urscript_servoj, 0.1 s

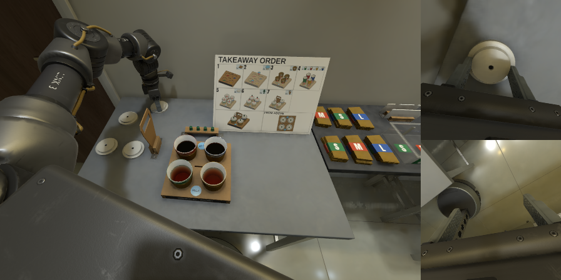R joints -1 131 -4 124 -60 30 132, 339 -506 1060, 0 0 -100, 0 -100 0, 110. L joints 95 38 -129 51 -63 25 -122, 612 511 822, 0 0 -100, -77 -64 0, 64. Torso joints 688. Base. Head 23 53. Camera 119 29 1376, 56 24 -80, 39 -92 0
servoj([-0.0197, 2.2919, -0.0728, 2.1722, -1.0438, 0.5263, 2.2973]) # right
rq_move(0) # right
servoj([1.6627, 0.6654, -2.2477, 0.8967, -1.1071, 0.4308, -2.1355]) # left
rq_move(107) # left
set_torso([0.688])
set_base([0.000, 0.000, 0.0000])
set_head([0.3988, 0.9192])

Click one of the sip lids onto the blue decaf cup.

rq_move(119) # left
set_base([0.000, 0.000, 0.0001])
